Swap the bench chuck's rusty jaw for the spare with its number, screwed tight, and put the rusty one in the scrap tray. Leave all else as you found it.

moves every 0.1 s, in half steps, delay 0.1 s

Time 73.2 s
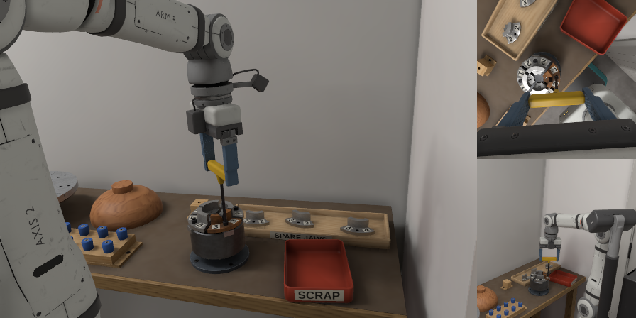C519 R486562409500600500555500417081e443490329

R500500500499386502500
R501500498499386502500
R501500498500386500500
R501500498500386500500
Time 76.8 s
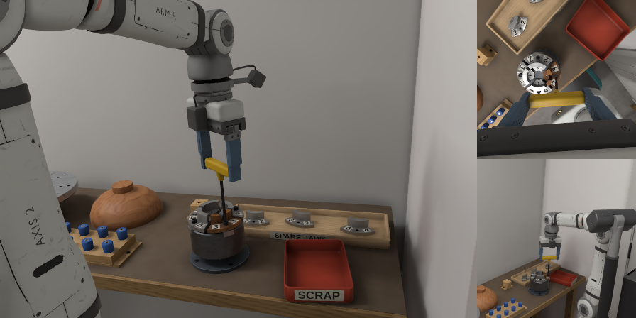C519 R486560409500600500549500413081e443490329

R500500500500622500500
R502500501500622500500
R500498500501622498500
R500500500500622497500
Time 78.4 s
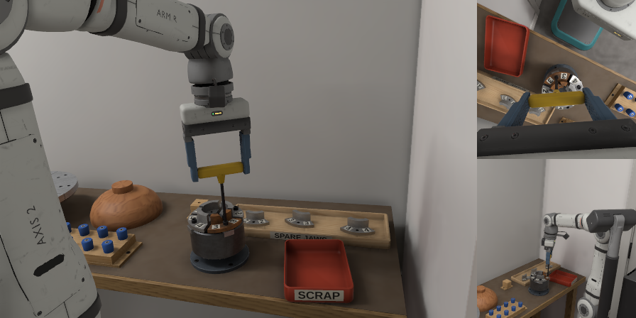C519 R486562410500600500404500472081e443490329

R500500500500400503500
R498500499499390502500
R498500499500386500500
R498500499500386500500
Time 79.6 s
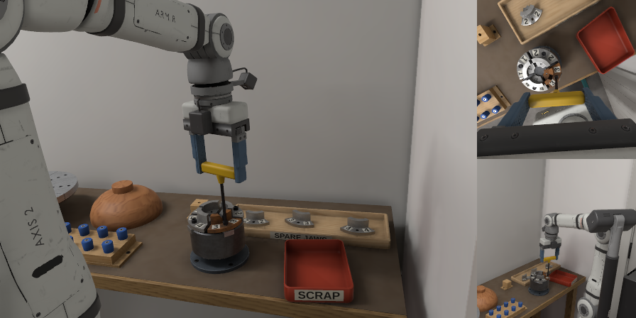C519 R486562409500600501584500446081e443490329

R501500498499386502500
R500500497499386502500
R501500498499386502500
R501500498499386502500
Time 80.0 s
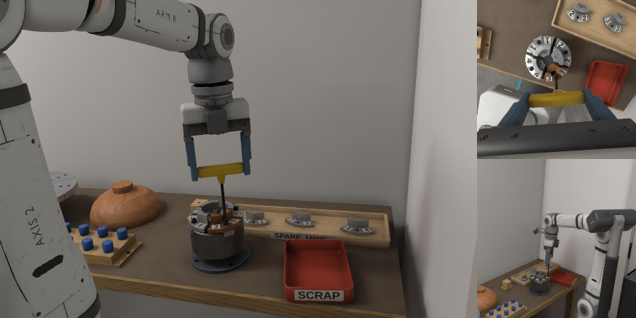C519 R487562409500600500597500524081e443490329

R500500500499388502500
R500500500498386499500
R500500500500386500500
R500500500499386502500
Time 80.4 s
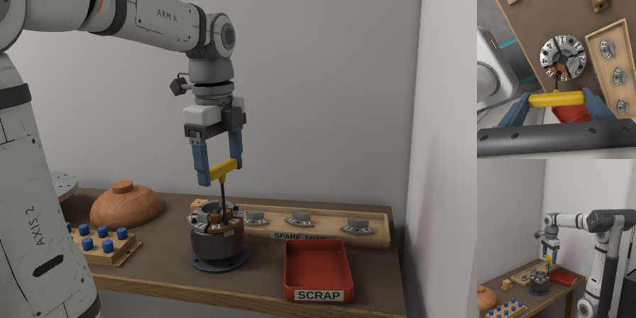C519 R487562409500600500549500587081e443490329

R500500500499386502500
R500500500500386500500
R500500500500390500500
R500500500500410500500
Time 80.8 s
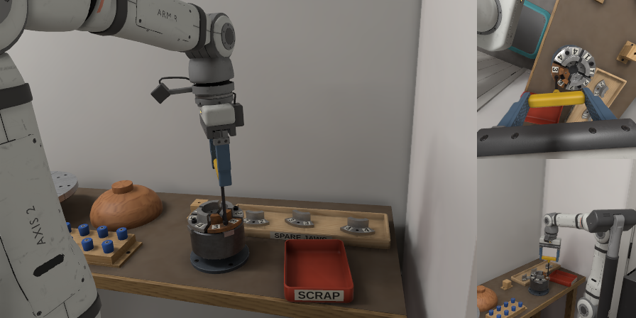C519 R487562409500600500470500595081e443490329

R500500500499434502500
R500494500500470500500
R500488500500502500500
R500488500500532500500
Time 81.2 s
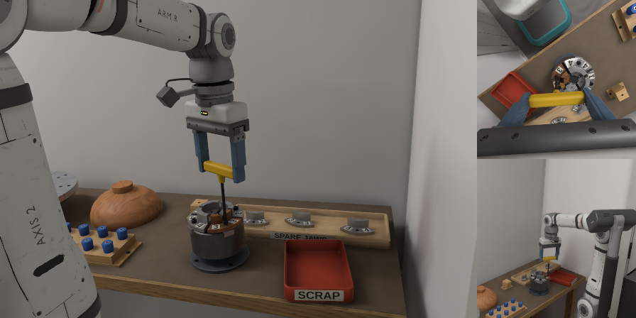C519 R487561409500600500429500571081e443490329

R500494500500556500500
R501498498498584499500
R500500497498606499500
R500500500500618500500
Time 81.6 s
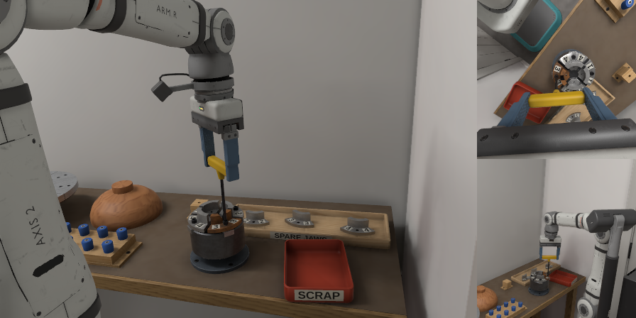C519 R487560409500600500470500595081e443490329

R500500500501622498500
R500500500500622497500
R498500499498622499500
R498500499500622500500
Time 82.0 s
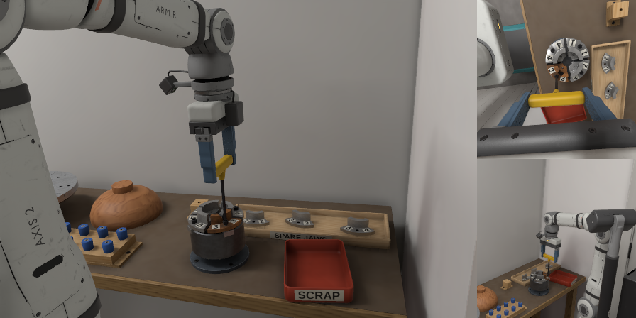C519 R487560409500600500543500590081e443490329

R500500497500622500500
R498500499501622498500
R500500500500622500500
R499500502500622500500
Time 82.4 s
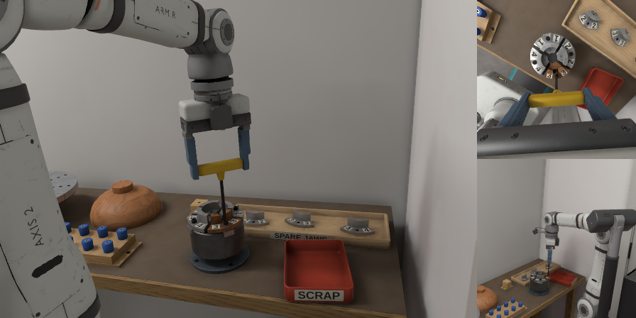C519 R487560409500600500597500525081e443490329

R500500500500622500500
R499500502498622499500
R499498502498622499500
R499498502501622498500
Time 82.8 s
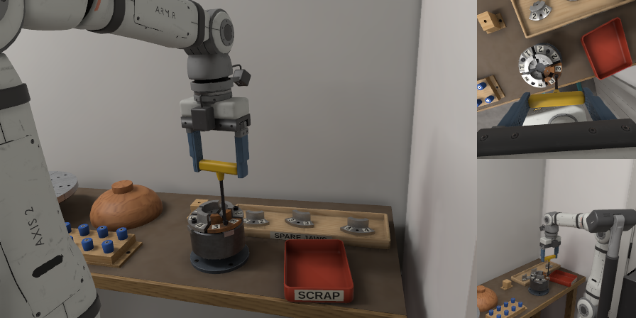C519 R486560409500600500574500433081e443490329

R500500500501622498500
R500500500501622498500
R502500501500622500500
R500500500500622500500
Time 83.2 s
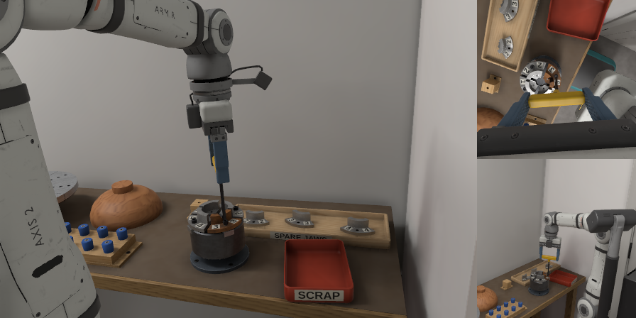C519 R486560409500600500507500400081e443490329

R500500500500622500500
R502500501501622498500
R502500501500618497500
R500500500500596500500
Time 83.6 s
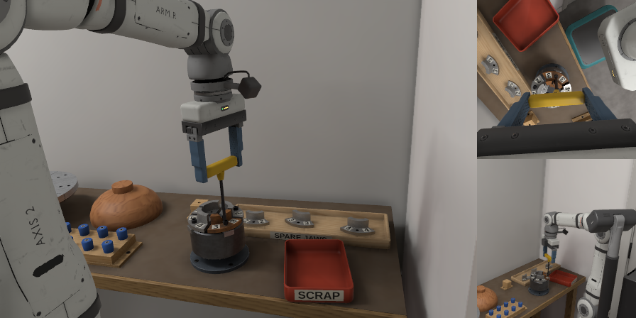C519 R486560410500600500428500430081e443490329

R500500500500570500500
R500502500500540500500
R500506500
R500508500
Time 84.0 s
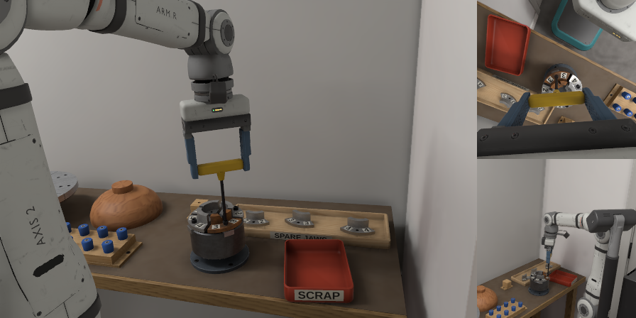C519 R486561409500600500403500477081e443490329

R500506500
R500504500500500500500
hold
hold
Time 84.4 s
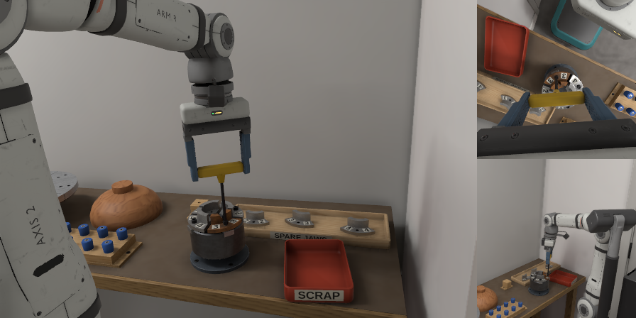C519 R487562409500600500403500478081e443490329

R500500500500478500500
R500500500500450500500
R500500500500420500500
R498500499500400500500
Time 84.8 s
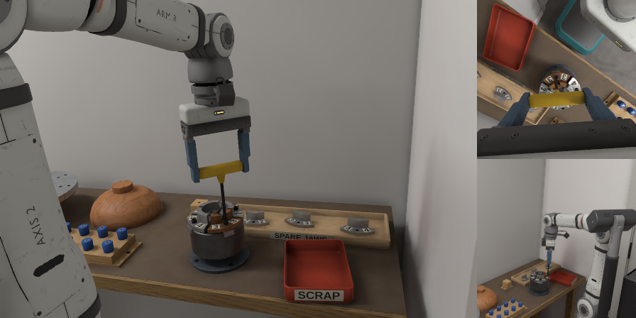C519 R486562409500600500415500448081e443490329

R498500499499390502500
R498500499499388502500
R498500499499386502500
R498500499499386502500
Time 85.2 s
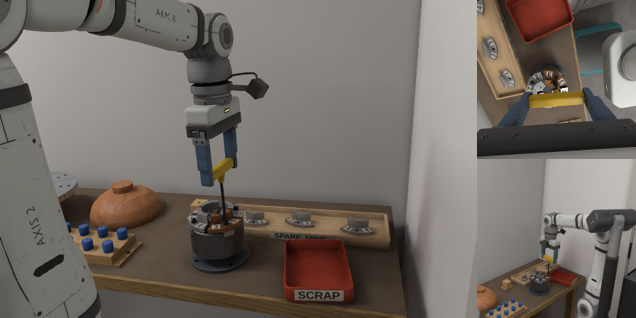C519 R486562409500600500468500405081e443490329

R498500499499386502500
R498500499499386502500
R498500499500386503500
R500500497499386504500
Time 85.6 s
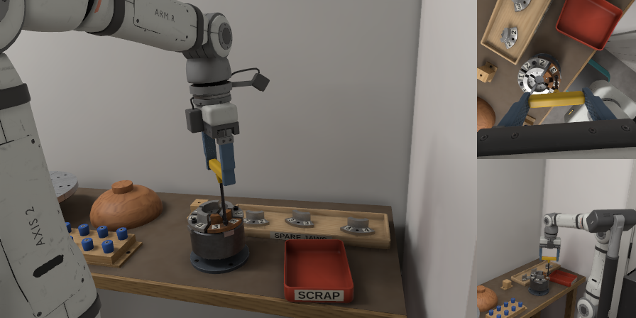C519 R486562409501600500547500412081e443490329

R500500497498386503500
R498500499499386502500
R498500499499386502500
R500500497499386502500
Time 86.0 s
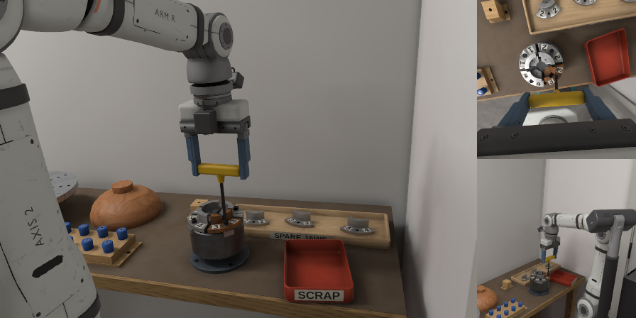C519 R486562409501600501597500474081e443490329

R501500498498386503500
R500500497499388502500
R501500498499388502500
R498500499497386500500
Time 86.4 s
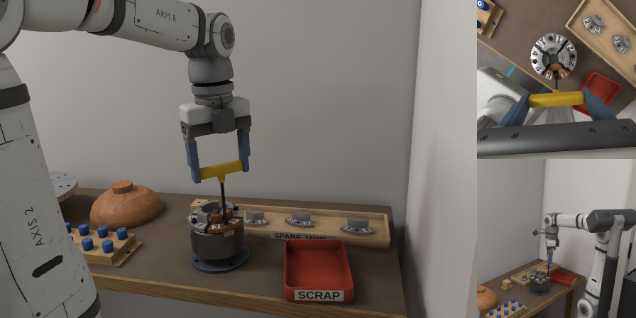C519 R487562409500600501586499552081e443490329

R500500500497386500500
R500500500497386500500
R501500498499386502500
R501500498499386502500
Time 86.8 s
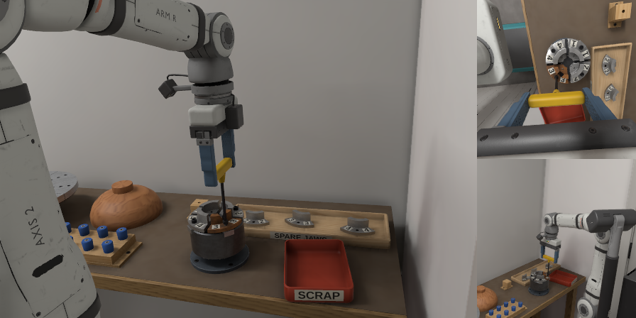C519 R487561409500600501511499599081e443490329

R500500500499386502500
R500500500497390500500
R500500500498408499500
R500500500500434500500
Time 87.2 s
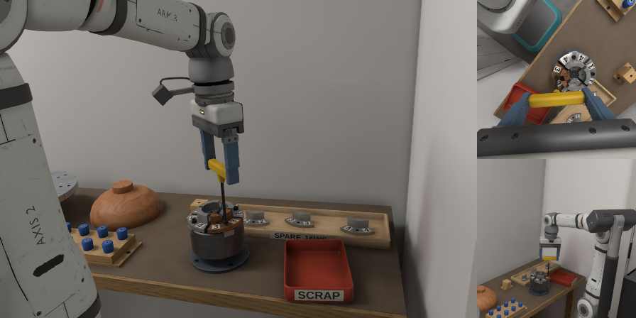C519 R487561409500600500445500584081e443490329

R501494498
R501488498499502502500
R501488498498532499500
R500494500498556499500
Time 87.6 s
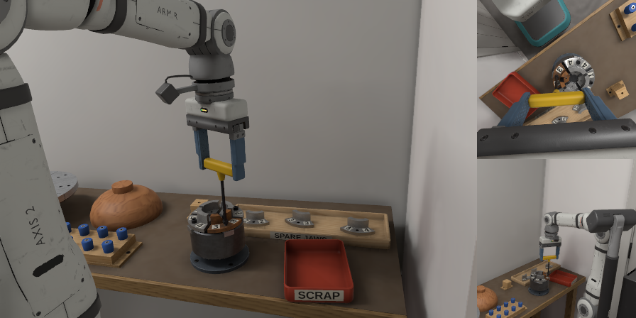C519 R487560409500600500436500577081e443490329

R500498500501584498500
R500500500501608498500
R500500497500618500500
R498500499500620500500
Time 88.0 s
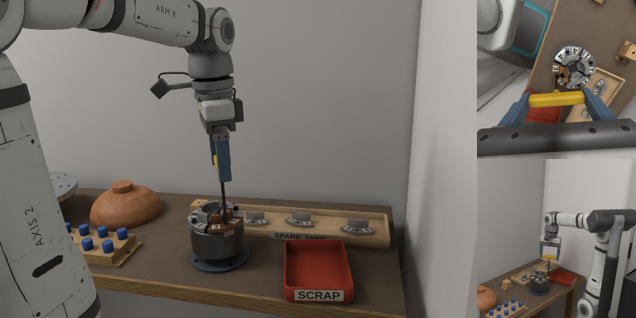C519 R487560409500600500491500600081e443490329

R498500499498622499500
R498500499498622499500
R500500500500622500500
R500500500501622498500
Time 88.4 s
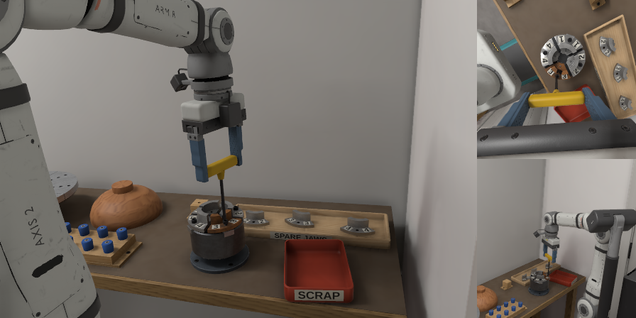C519 R487560409500600500577500563081e443490329

R498498499501622498500
R497500500500622500500
R499500502500622500500
R499500502498622499500
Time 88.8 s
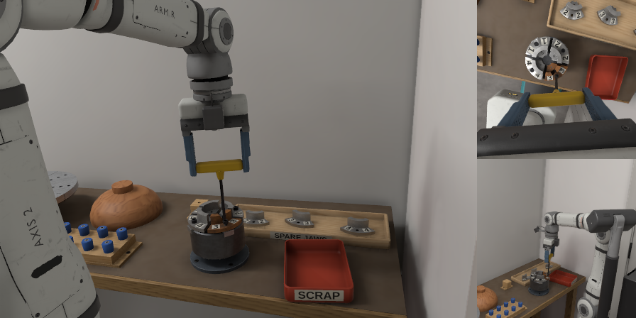C519 R486560409500600500600500492081e443490328

R499498502498622499500
R500500500500622500500
R500500500501622498500
R500500500501622498500
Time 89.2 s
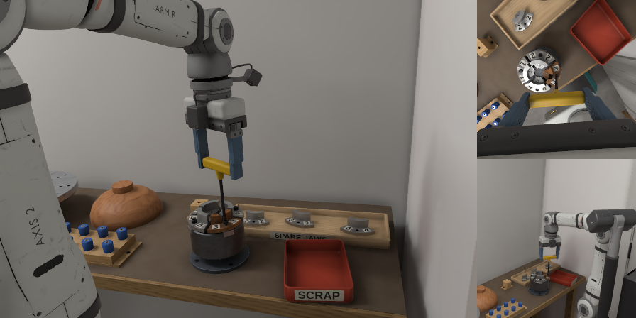C519 R486560409500600500558500419081e443490329

R499500502501622498500
R500500503500622500500
R502500501500622500500
R502500501500622500500
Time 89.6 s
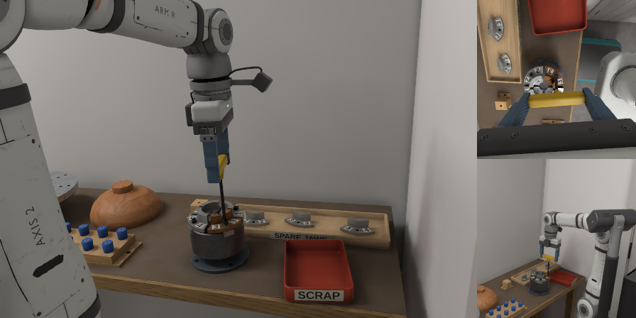C519 R486560409500600500475500403081e443490329

R500500500501622498500
R500498500501618498500
R500498500500598500500
R502500501500572500500
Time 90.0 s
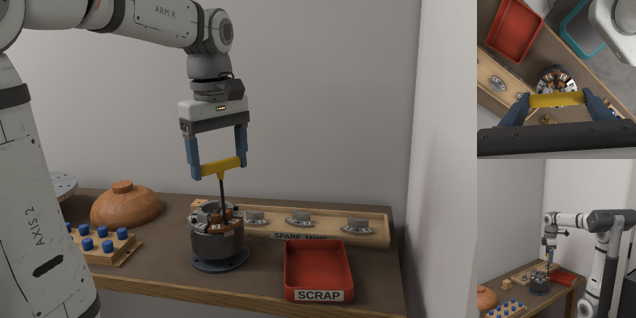C519 R486560409500600500411500454081e443490329

R502504501498538499500
R501506498498514499500
R500508500500502500500
R500506500
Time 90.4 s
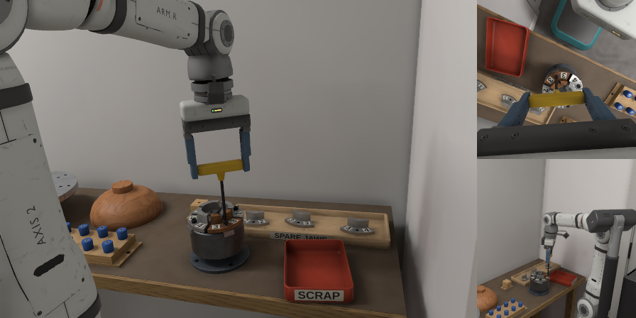C519 R487561410500600500403500478081e443490329

R500504500
hold
hold
R500500500500478500500
R500500500500452500500
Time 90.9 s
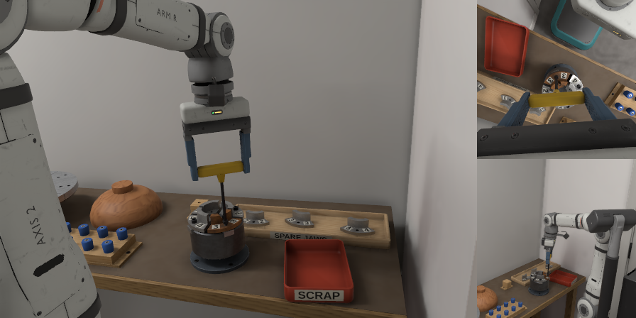C519 R487561410500600500403500476081e443490329

R498500499500422500500
R498500499500400500500
R498500499499388502500
R498500499499386502500
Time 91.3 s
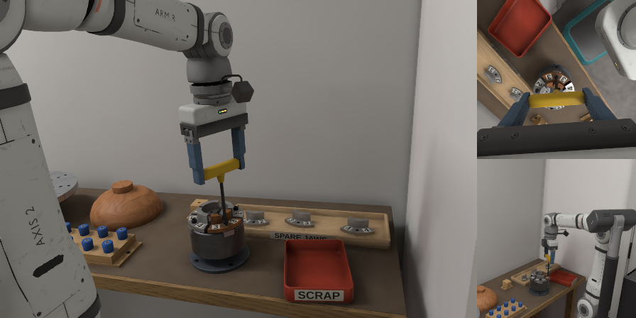C519 R486561409501600500433501426081e443490329

R498500499499386502500
R498500499499386502500
R498500499498386503500
R498500499498386503500
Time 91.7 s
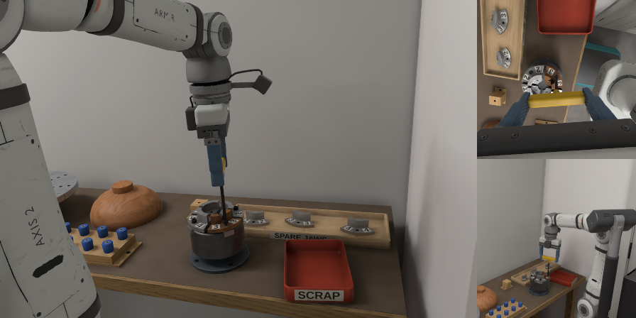C519 R486561409501600500518500402081e443490329

R498500499500386503500
R497500498500386503500
R498500499499388502500
R498500499498388503500
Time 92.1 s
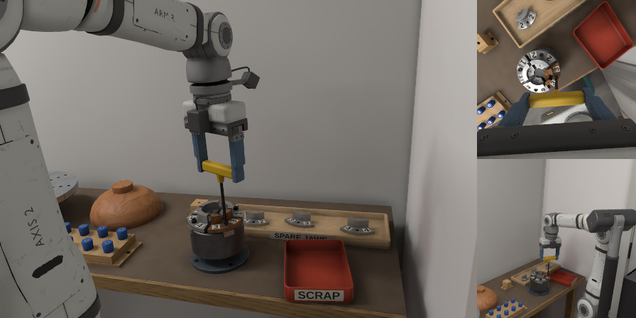C519 R486561409501600501578500438081e443490328

R500500497498386503500
R500500497498386503500
R500500497499386502500
R500500497499386502500
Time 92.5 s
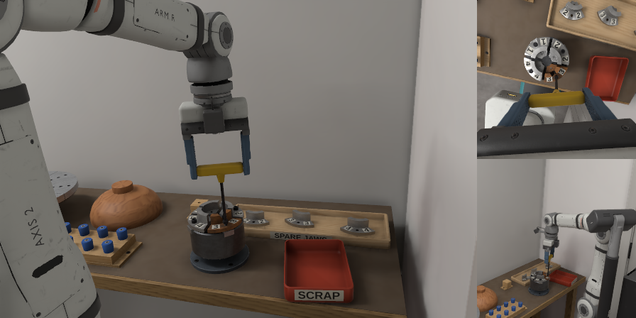C519 R486561409501600501597499524081e443490328

R500500497498386503500
R500500497498386503500
R500500497497386500500
R500500497497386500500
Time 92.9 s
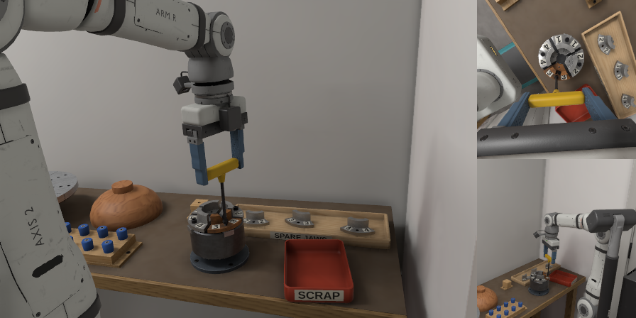C519 R487561409500600501558499582081e443490329

R501500498497386500500
R501500498496386502500
R500500500497386500500
R500500500497390500500
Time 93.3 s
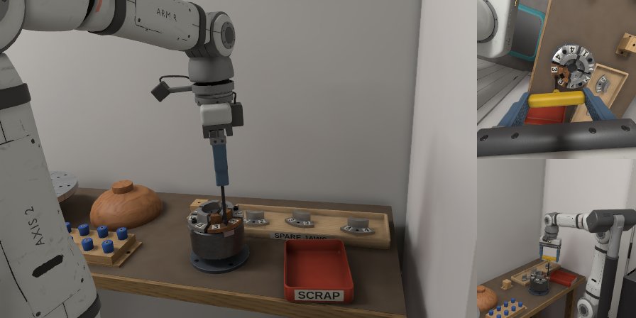C519 R487561409500600501480499598081e443490329

R500500500499408502500
R501500498499434502500
R501500498500464500500
hold
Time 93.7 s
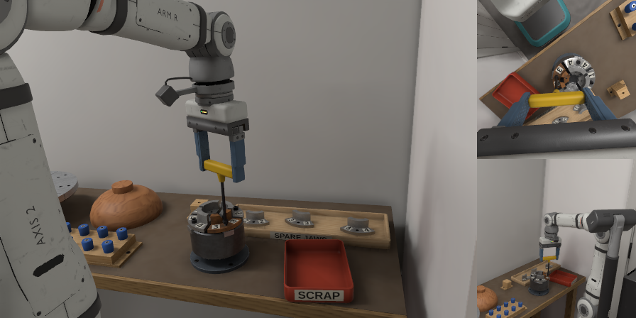C519 R487561409500600500429500571081e443490329

hold
hold
R500494500498506499500
R500488500498516499500
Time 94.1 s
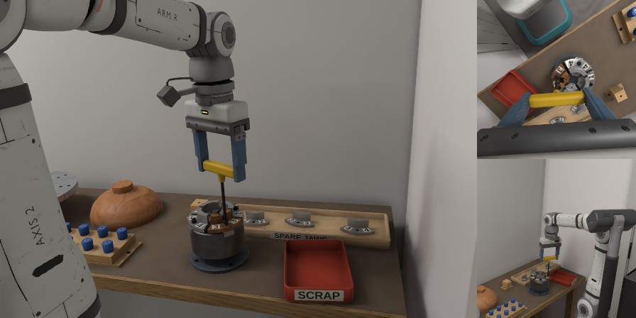C519 R487561409500600500428499569081e443490329

R500488500498536499500
R500494500500556500500
R500498500500582500500
R501500498500606500500
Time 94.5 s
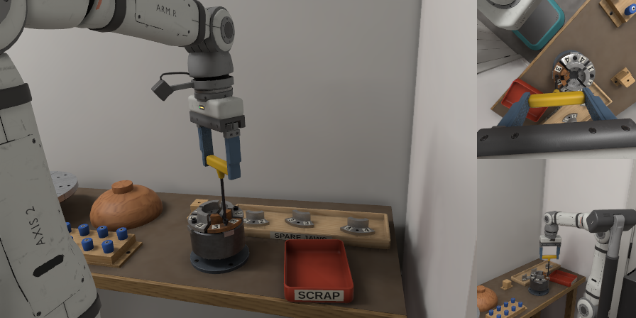C519 R487559409500600500452500588081e443490329

R500500497501618498500
R498500499500622497500
R498500499498622499500
R500500500500622500500
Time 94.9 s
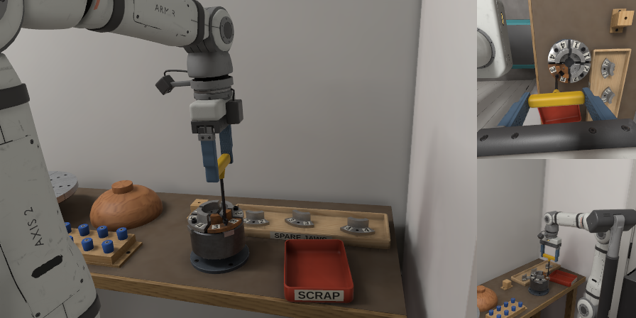C519 R487560409500600500543500590081e443490329

R500500500500622500500
R498500499501622498500
R497500500500620500500
R498500499500620500500
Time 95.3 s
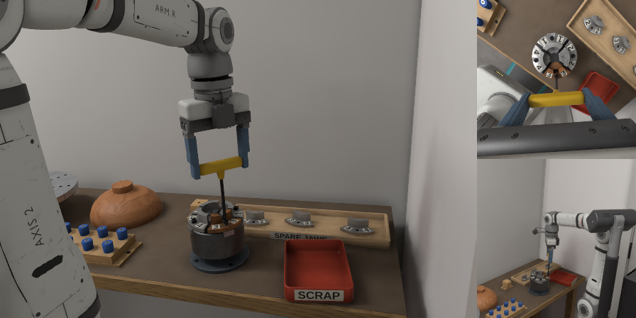C519 R487560409500600500594500535081e443490329

R500500500498622499500
R499500502498622499500
R499498502501622498500
R500498500501622498500
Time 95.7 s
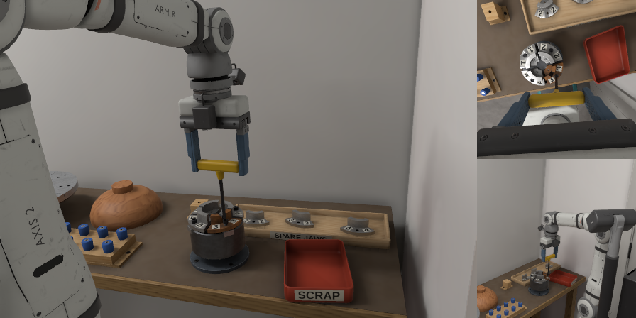C519 R486560409500600499587500451081e443490329

R500500500500622500500
R500500503500622500500
R500500503500622500500
R500500500501622498500
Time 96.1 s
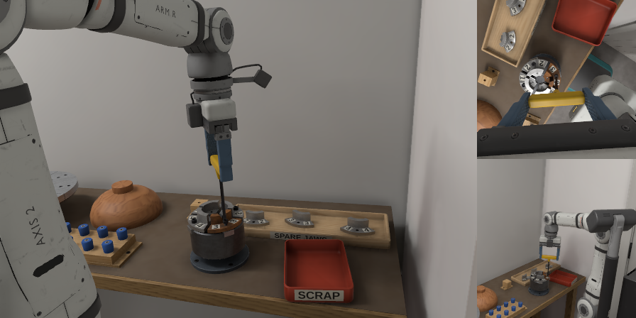C519 R486560409500600500519500402081e443490329

R500500500501622498500
R500500500500622500500
R500500500500622500500
R502500501498618499500
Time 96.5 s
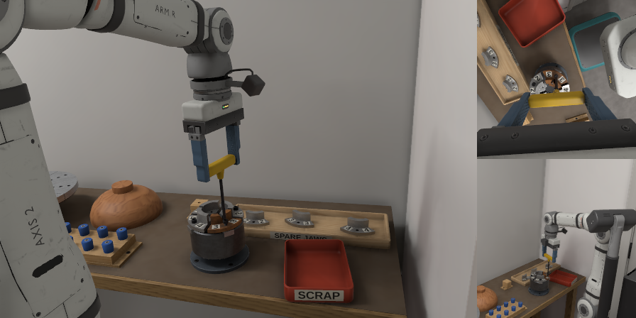C519 R486560409500600500429500430081e443490329

R502500501498598499500
R502500501501572498500
R500502500501540498500
R498506499
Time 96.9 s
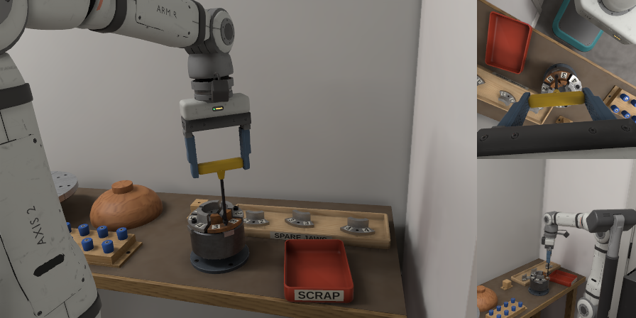C519 R487560410500600500403500476081e443490329

R500508500
R500506500
R500502500500500500500
hold
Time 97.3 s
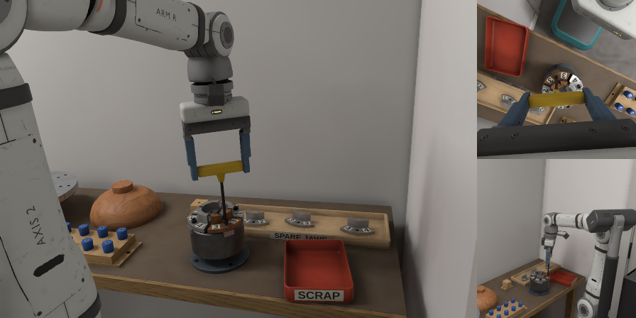C519 R486561410500600500403500477081e443490329

hold
R500500500500478500500
R500500500500452500500
R498500499499422502500
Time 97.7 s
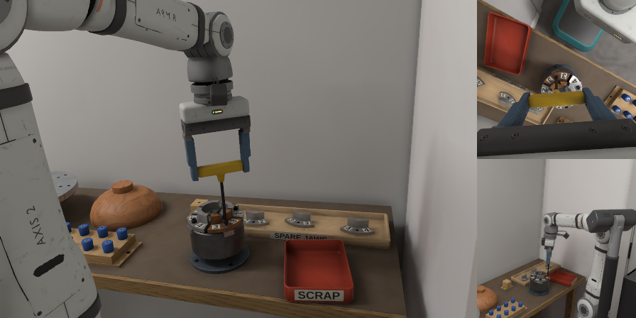C519 R486561410500600500407500462081e443490329

R498500499499400502500
R500500500500388503500
R498500499500386503500
R498500499499388502500
